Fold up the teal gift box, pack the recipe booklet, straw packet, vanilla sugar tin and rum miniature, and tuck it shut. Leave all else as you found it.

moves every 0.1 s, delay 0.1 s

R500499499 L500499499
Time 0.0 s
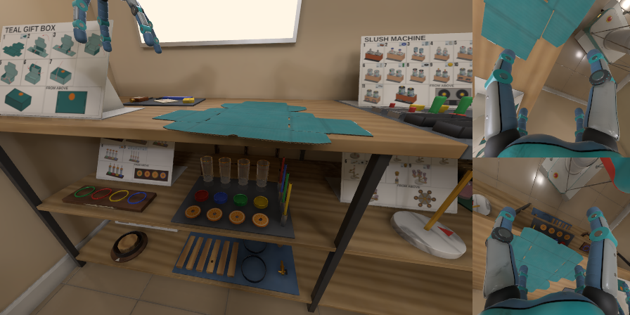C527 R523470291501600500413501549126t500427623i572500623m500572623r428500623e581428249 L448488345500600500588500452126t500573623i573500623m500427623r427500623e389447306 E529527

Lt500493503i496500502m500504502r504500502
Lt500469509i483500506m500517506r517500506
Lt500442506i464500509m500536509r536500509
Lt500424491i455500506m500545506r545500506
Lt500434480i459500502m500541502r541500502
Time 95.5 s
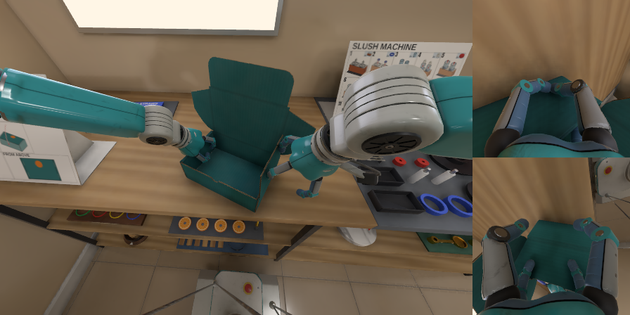C549 R533575301488593535405500469089t500448623i551500623m500551623r448500623e608517262 L478601340533583545468465588012t500507618i508500619m500482618r480500620e413512284 E504549

R482512511 Lm500517489
R483514511500501499500m500503500
R485516510500501498500
R487517507499501497500m500504500 Lm500518489
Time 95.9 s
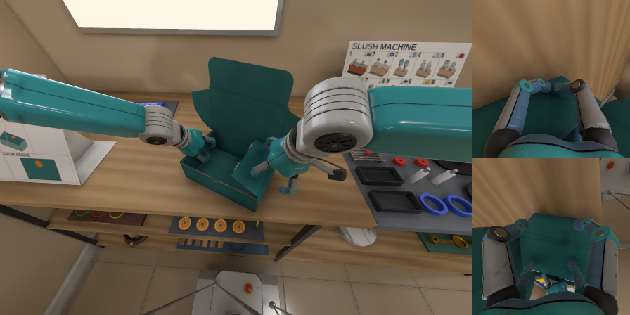C549 R525581305490593534405501469087t500448623i551500623m500549623r448500623e599520265 L478601340533583545468465588012t500507618i508500619m500482618r480500620e413512284 E504549

R491516504498501496500m500505500
R496510502498501497500
Rm500504501
R500500500
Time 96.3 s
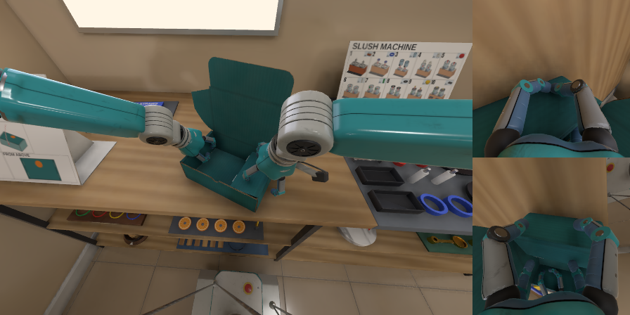C549 R523586306493595532405503470091t500448623i551500623m500553623r448500623e594521266 L478601340533583545468465588012t500507618i508500619m500482618r480500620e413512284 E504549

Lr501500499
R500501500501500499500t500504500i495500500m500497500r505500500 Li492500496m500518488
R500505502501501496500t500505500m500496500 Lm500519488
R500508503500502493500i495500500r505500500
R500509504500502491500i495500500m500495500r505500500 Lt500490492r501500500
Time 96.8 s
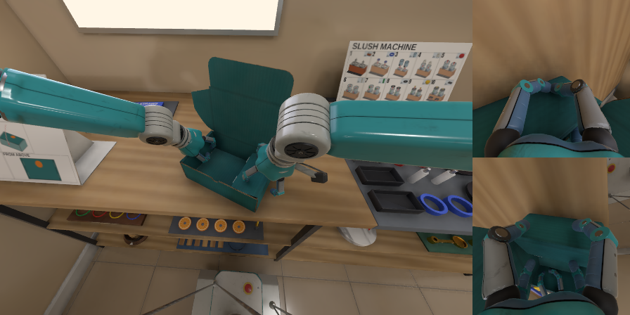C549 R523587307497594533405507471088t500452623i547500623m500553623r452500623e591522266 L478601340533583545468465588012t500507618i508500619m500482618r480500620e413512284 E504549

R501510504501502491500i495500500m500495500r505500500
R502510504502502492500t500502500i495500500m500495500r505500500
R503509504503502493500t500504500i495500500m500494500r505500500 Lr502500500
R505509504505501495500t500505500i495500500r505500500 Lt500489493
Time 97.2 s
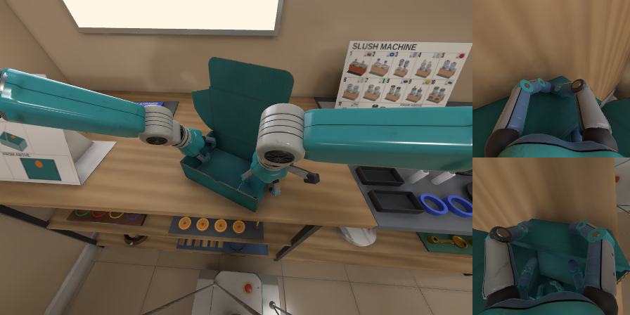C549 R524591308509594534405518474083t500454623i542500623m500551623r457500623e585523267 L478601340533583545468465588012t500507618i508500619m500482618r480500620e413512284 E504549

R506508504506500496500t500505500i495500500m500494500r505500500 Lm500520487
R506508504506500496500t500505500i495500500r505500500
R505507504505500497500t500505500i495500500m500494500r505500500
R503505502503500498500t500505500i495500500r505500500
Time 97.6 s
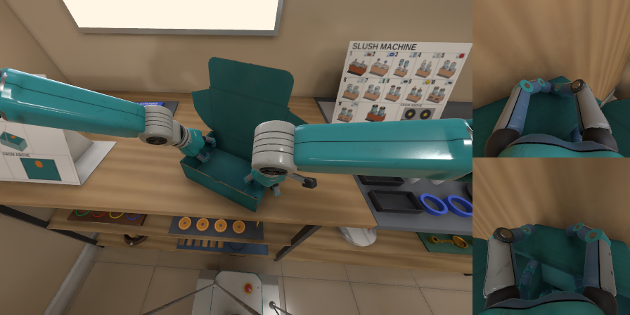C549 R526595310514590542406526477075t500460623i537500623m500548623r463500623e584524266 L478601340533583545468465588012t500507618i508500619m500482618r480500621e413512284 E504549

R502503501t500505500i495500500m500494500r505500500
R501502501t500505500i495500500m500499501r505500500
R500502500t500505500i495500500r505500500
R500503500t500505500i495500500r505500500 Lr502500499
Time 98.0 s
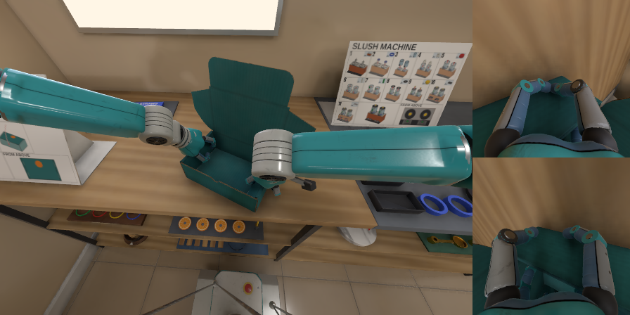C549 R527596311515589543407527477067t500466623i531500623m500547623r468500623e583524266 L478601340533583545468465588012t500507618i508500619m500482618r480500621e413512284 E504549

Rt500505500i495500500r499500500
R500501499t500505500i495500500r499500500 Lm500521486
Rt500505500i495500500
R500500500t500505500i495500500 Lr501500499
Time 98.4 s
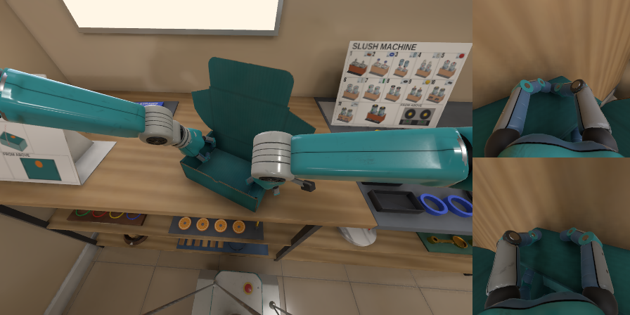C549 R526597311515589543407527477060t500473623i526500623m500547623r468500623e583525265 L478601340533583545468465588012t500507618i508500619m500482618r480500621e413512284 E504549

Rt500505500i495500500 Li491500496
Rt500505500i495500500
Rt500505500i495500500
Rt500505500i495500500
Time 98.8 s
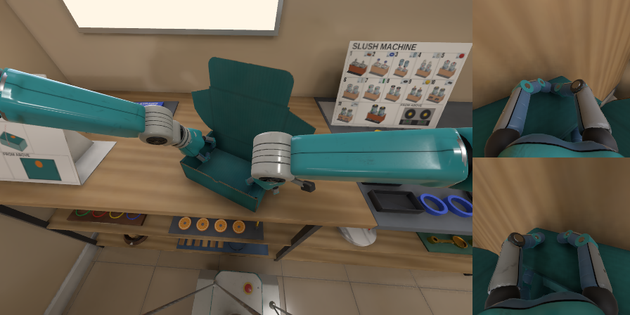C549 R526597311515589543407527477054t500479623i521500623m500546623r468500623e583525265 L478601340533583545468465588012t500507618i508500620m500482618r480500620e413512284 E504549

Rt500505500i500500499 Li492500495m500522485
Rt500509496i486500493m500484498r515500495
Rt500517489i473500483m500468492r529500487 Lr502500499
Rt500520486i469500479m500464488r533500483
